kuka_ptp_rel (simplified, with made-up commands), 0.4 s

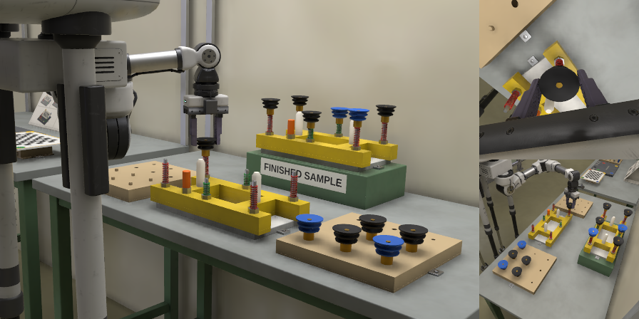R joints -76 102 79 105 76 97 82, 682 172 125, 1 0 -100, 92 -40 1, 55. Torso joints 617. Base. Camera -397 -976 407, 71 67 -21, 69 -72 2

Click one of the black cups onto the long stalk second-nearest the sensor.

PTP_REL {A1 -0.12, A2 1.35, A3 -1.82, A4 -0.61, A5 -1.65, A6 1.34, A7 0.14}
GRIP(42.9)
